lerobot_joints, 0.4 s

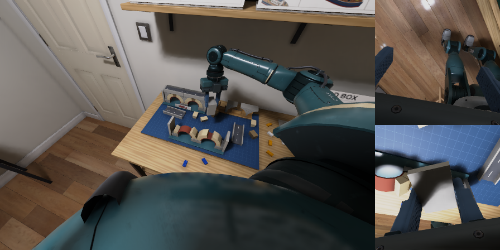R joints 68 57 -67 87 86 -102 45, 462 -345 1013, -19 6 -98, -29 -96 -1, 40. L joints 147 76 -121 130 -64 101 -127, 300 301 1193, 0 0 -100, 0 -100 0, 110. Torso joints 487. Base. Head -26 50. Camera 98 -34 1410, 57 -28 -77, -44 -90 0
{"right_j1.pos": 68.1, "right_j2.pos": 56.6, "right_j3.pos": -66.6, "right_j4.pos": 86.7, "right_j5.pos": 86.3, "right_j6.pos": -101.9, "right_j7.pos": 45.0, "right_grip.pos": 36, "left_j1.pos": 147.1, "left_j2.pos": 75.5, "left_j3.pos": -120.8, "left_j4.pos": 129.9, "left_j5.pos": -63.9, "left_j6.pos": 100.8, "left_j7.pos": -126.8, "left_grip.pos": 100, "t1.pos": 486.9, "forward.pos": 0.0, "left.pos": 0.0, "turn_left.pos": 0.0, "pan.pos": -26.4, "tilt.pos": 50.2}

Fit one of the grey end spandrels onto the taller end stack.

{"right_j1.pos": 68.1, "right_j2.pos": 60.7, "right_j3.pos": -69.7, "right_j4.pos": 100.0, "right_j5.pos": 85.2, "right_j6.pos": -102.8, "right_j7.pos": 26.5, "right_grip.pos": 29, "left_j1.pos": 147.1, "left_j2.pos": 75.6, "left_j3.pos": -120.8, "left_j4.pos": 129.9, "left_j5.pos": -63.9, "left_j6.pos": 100.8, "left_j7.pos": -126.8, "left_grip.pos": 100, "t1.pos": 487.2, "forward.pos": 0.1, "left.pos": 0.1, "turn_left.pos": 0.0, "pan.pos": -26.4, "tilt.pos": 50.1}
